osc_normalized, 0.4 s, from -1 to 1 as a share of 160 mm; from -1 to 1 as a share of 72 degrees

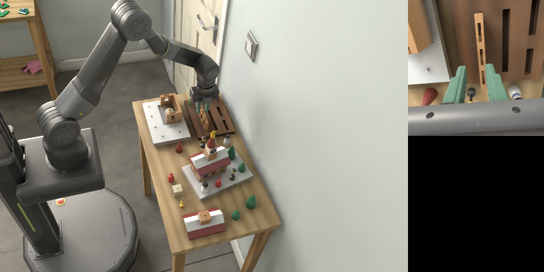R 615 92 110, -1 0 -100, 100 -1 -1, 25. Base. Camera 210 -938 1273, 24 59 -77, 95 -30 7

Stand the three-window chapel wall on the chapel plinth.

[0.048, -0.014, -0.055, -0.001, 0.000, 0.003, 0.55, 0.000, 0.000, 0.000]
